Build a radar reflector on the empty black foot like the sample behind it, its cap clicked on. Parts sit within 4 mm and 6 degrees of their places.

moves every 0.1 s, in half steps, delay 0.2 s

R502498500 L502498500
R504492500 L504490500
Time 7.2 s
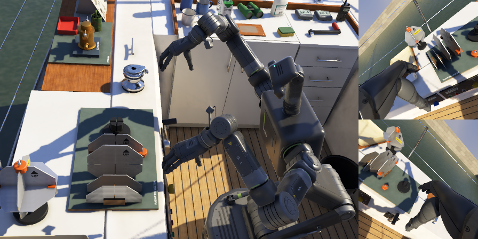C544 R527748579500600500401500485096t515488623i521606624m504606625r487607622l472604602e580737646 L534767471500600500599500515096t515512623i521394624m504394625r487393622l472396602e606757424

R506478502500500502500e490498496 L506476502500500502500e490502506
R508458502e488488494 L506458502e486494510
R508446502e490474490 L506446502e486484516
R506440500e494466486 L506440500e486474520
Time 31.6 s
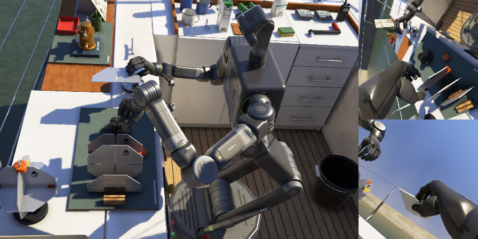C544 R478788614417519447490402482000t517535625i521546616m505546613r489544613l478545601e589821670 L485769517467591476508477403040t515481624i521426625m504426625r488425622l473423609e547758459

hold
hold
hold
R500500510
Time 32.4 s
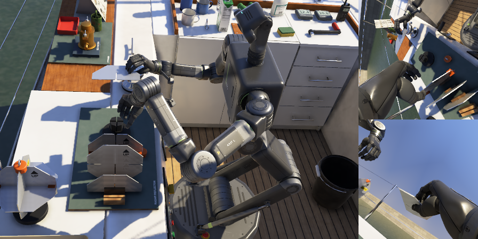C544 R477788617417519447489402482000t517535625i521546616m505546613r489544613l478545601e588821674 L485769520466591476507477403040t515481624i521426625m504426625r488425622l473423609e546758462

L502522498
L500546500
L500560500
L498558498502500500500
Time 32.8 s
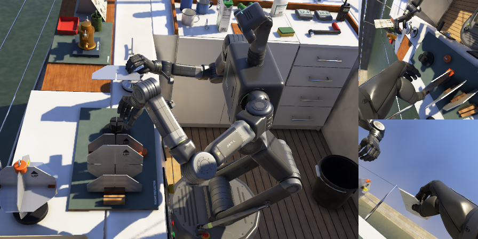C544 R477788617417519447489402482000t517535625i521546616m505546613r489544613l478545601e588821674 L485772520466591476507477403040t515481624i521426625m504426625r488425622l473423609e547759462

L494556497
L490552498
L486548499
L486546499
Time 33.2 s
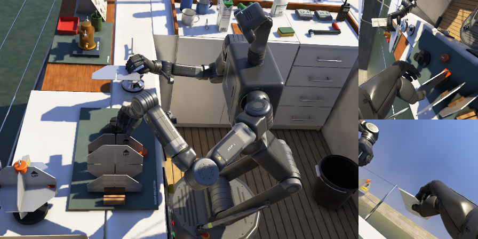C544 R477788617417519447489402482000t517535625i521546616m505546613r489544613l478545601e588821674 L484784519467591477507478403040t515481624i521426625m504426625r488425622l473423609e550765461

L486544499
L486538498
L492522499
L498508500
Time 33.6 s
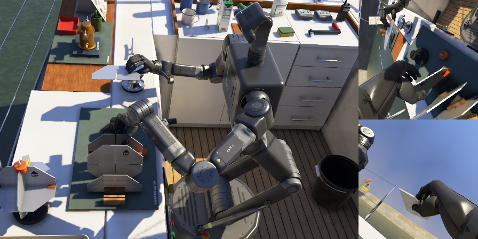C544 R477788617417519447489402482000t517535625i521546616m505546613r489544613l478545601e588821674 L480794519467591477507478403040t515481624i521426625m504426625r488425622l473423609e550770461

hold
hold
hold
Lt501487500i501508501m500509501r499510501l499513500
Lt501483501i501517496m500516494r499516496l500515499
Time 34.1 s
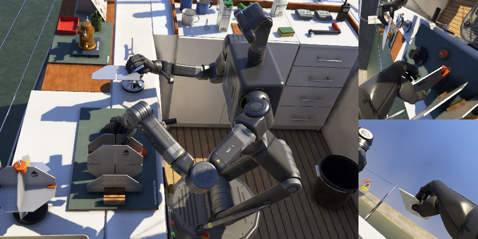C544 R477788617417519447489402482000t517535625i521546616m505546613r489544613l478545601e588821674 L480796519466591477507478403040t515481624i521426625m504426625r488425622l473423609e551771462

Lt501483501i501517496m500516494r500516495l500515498
Lt501490500i499516494m500515492r501515494l503514497
Li498515493m501514493r502512496l504513496
Li498515492m501513492r502511496l505512495
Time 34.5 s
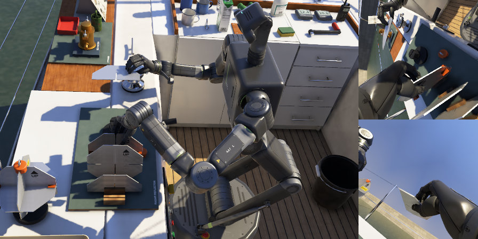C544 R477788617417519447489402482000t517535625i521546616m505546613r489544613l478545601e588821674 L480796519466591477507478403007t516464625i522443622m504442620r487442618l472440608e551771462

Lt500497499i499514491m501511493r501508497l503508495
Lt499492497i500514491m501511492l502505497
Lt499486495i500511492m502511491
Lt500480493m502511491
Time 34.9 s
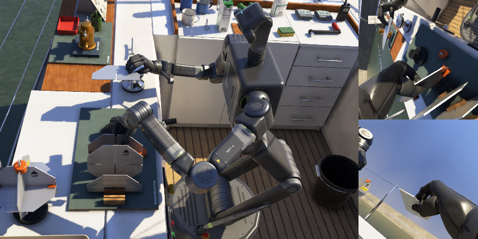C544 R477788617417519447489402482000t517535625i521546616m505546613r489544613l478545601e588821674 L480796519466591477507478403000t517467626i520456616m505456612r489455613l477454602e551771462

Lt500473490m501511490
Lt500468488m500511489
hold
Lt501471489i499509492m500510489
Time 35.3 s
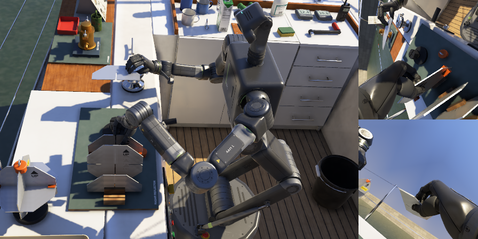C544 R477788617417519447489402482000t517535625i521546616m505546613r489544613l478545601e588821674 L480796519466591477507478403000t517468626i520457615m505458611r489456613l478455601e551771462

Lt501470488i499510491m500511488
hold
Lm500511489
L502496500
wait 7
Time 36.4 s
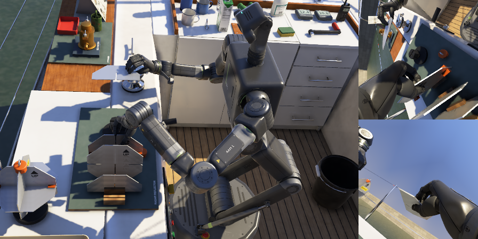C544 R477788617417519447489402482000t517535625i521546616m505546613r489544613l478545601e588821674 L480796519467591477507478403000t517467625i520456614m505457611r489456613l478455601e551771462

L502496500
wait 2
L502474500
L502450500
L502436500
L504434503
L504426503
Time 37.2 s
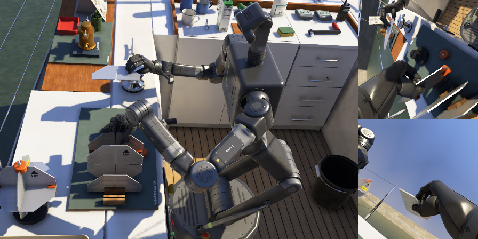C544 R477788617417519447489402482000t517535625i521546616m505546613r489544613l478545601e588821674 L479792519467591477507478403000t517467625i520456614m505457611r489456613l478455601e550770462

L501416506
L498422534
L496440566500500502500e456462539
L495468595
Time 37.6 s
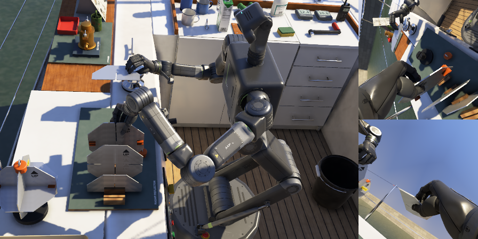C544 R477788617417519447489402482000t517535625i521546616m505546613r489544613l478545601e588821674 L480778520467591477507478403000t517468625i520456614m505457611r489456613l478455601e546763464

L493488606499500504500
L492500614
L492500614
L492502614500500502500
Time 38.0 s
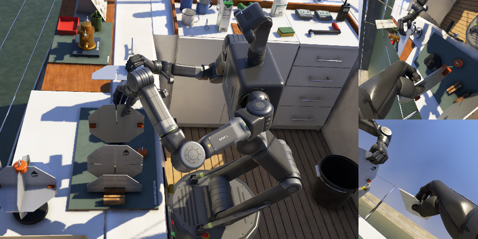C544 R477788617417519447489402482000t517535625i521546616m505546613r489544613l478545601e588821674 L478770536466591477507478403000t517468625i520456614m505457611r489456613l478456601e537758474

L492502610499500504500
L495500595
L497500573
L499498538
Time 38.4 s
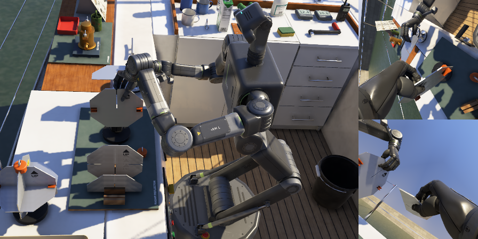C544 R477788617417519447489402482000t517535625i521546616m505546613r489544613l478545601e588821674 L476771559465591476508478403000t517468625i520456614m505457611r489456613l478456601e528757489

L502498513
hold
L503496496
hold
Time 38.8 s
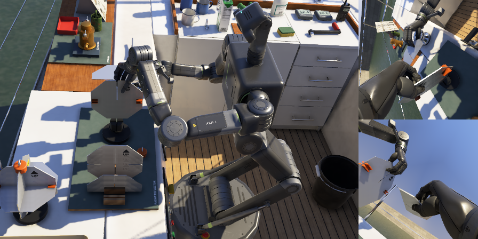C544 R477788617417519447489402482000t517535625i521546616m505546613r489544613l478545601e588821674 L475772569464590476508478403000t517468625i520456614m505457611r489456613l478456601e525756497

L502498498500500502500
L504506501498502502500
L504512501498502502500
L504512501498502502500
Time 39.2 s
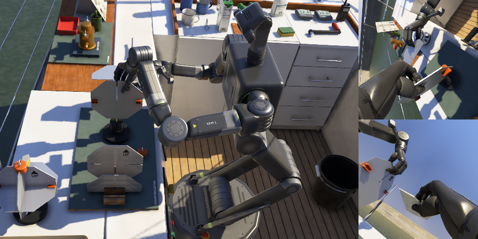C544 R477788617417519447489402482000t517535625i521546616m505546613r489544613l478545601e588821674 L475772569464590476508478403000t517468625i520456614m505457611r489456613l478456601e525756497

L502512498
L502512498
L502512498
L502510498
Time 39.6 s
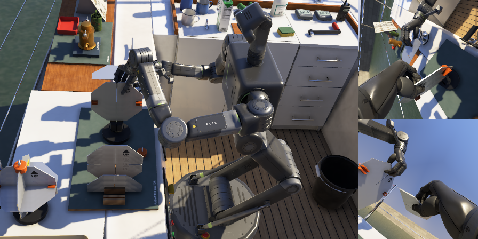C544 R477788617417519447489402482000t517535625i521546616m505546613r489544613l478545601e588821674 L475775570463590475507476403000t517468625i520456614m505457611r489456613l478456601e525757497

L505514497
L505522497
L502528498
L502530498
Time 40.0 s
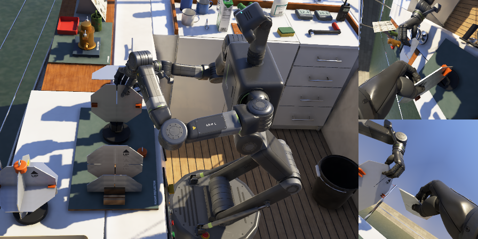C544 R477788617417519447489402482000t517535625i521546616m505546613r489544613l478545601e588821674 L475778570463590475507476403000t517468625i520456614m505457611r489456613l478456601e525759496

L502522498
hold
hold
L504496499
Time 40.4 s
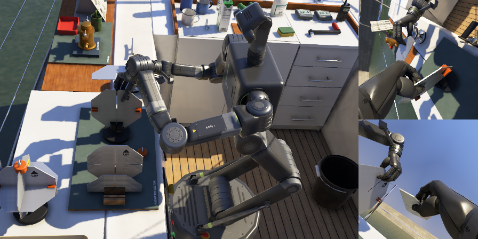C544 R477788617417519447489402482000t517535625i521546616m505546613r489544613l478545601e588821674 L475785570463590475507476403000t517467625i520456614m505457611r489456613l478456601e526763496

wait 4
L503498496
hold
hold
hold
Lt500485495i499506496m500506495
Lt500499500i500501500m500501500
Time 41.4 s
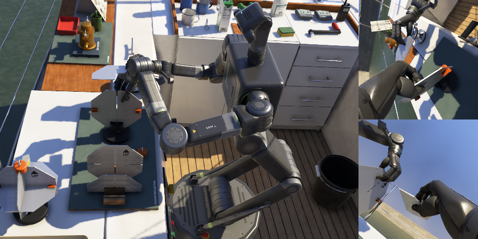C544 R477788617417519447489402482000t517535625i521546616m505546613r489544613l478545601e588821674 L475785569463590475507476403000t517468625i521456614m505457610r489456613l478456601e526763495

Lt500501500i500499500m500499500r500499500l500499500
Lt500501500i500498501m500498501r500498500l499498500
Lt500501500i500497501m500497501r500497501l499497501
L505494497t500503500i500496502m500496502r499495501l499496502
L513472496502500498500t499509499i501482507m500484508r499485505l497484505e499482496
L521446498503498496500t499511499i501474509m499477511r499480506l497478506e497468495
L525426496505498497500i500477507r500484506l498484504
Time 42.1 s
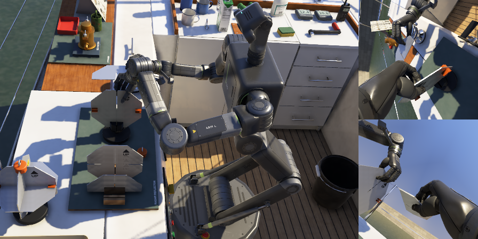C544 R477788617417519447489402482000t517535625i521546616m505546613r489544613l478545601e588821674 L475785569463590475507476403002t517471626i521453616m505454612r489453614l477452602e526763495

L528422493503498494500m499487505r500486504l498486502
L523424472501498492500t499501500m500493503r500491502l499491501
L514432446502498490500i500500501m500495502l499493501
L497460414500500488500r500497500
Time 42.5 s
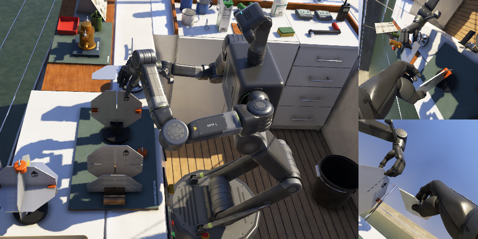C544 R477788617417519447489402482000t517535625i521546616m505546613r489544613l478545601e588821674 L479775569465591477507478403036t516481625i521427625m504432622r488433620l474432608e525756495

L483488393501500484500
L475504382499500482500
L475506382502500480500
L476504384499500482500
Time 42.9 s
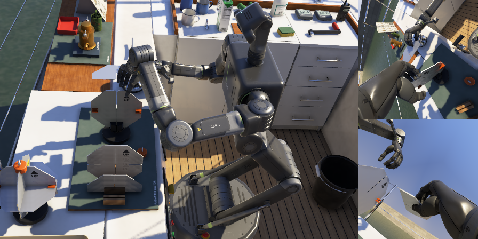C544 R477788617417519447489402482000t517535625i521546616m505546613r489544613l478545601e588821674 L480764554474594477506478403040t515481625i521426626m504426625r488425622l472423609e528753488

L476504384499500482500
L476502384499500482500
L476506384501500482500
L475518390499500484500e508480489
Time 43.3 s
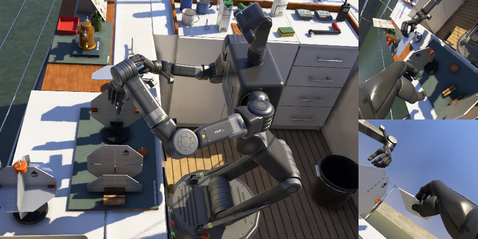C544 R477788617417519447489402482000t517535625i521546616m505546613r489544613l478545601e588821674 L475766530486596478503478403040t515481625i521426626m504426625r488425622l472423609e532753480

L477532402499500486500
L481548434
L488556465
L496540489
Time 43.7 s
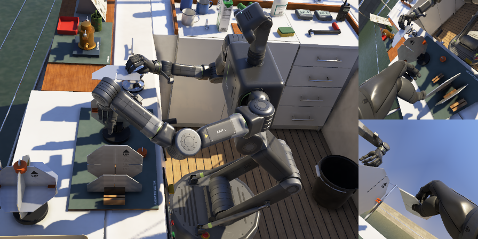C544 R477788617417519447489402482000t517535625i521546616m505546613r489544613l478545601e588821674 L469769508498598478500478402040t515481625i521426626m504426625r488425622l472423609e533749478

L500514498500500500500
hold
hold
hold
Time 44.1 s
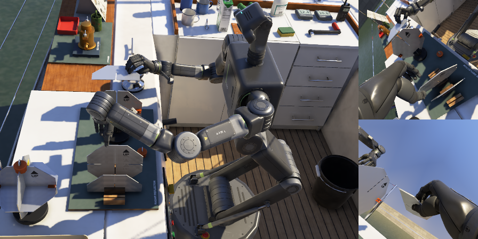C544 R477788617417519447489402482000t517535625i521546616m505546613r489544613l478545601e588821674 L468778504500598478500478402040t515481625i521426626m504426625r488425622l472423609e534753477

L502498500
hold
L502498502
hold
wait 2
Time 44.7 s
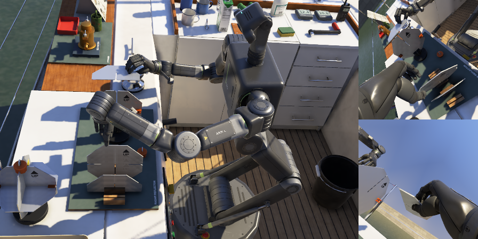C544 R477788617417519447489402482000t517535625i521546616m505546613r489544613l478545601e588821674 L468778504500598478500478402040t515481625i521426626m504426625r488425622l472423609e534753478

L504524501498500500500
L504548501
L504560501
L502556498
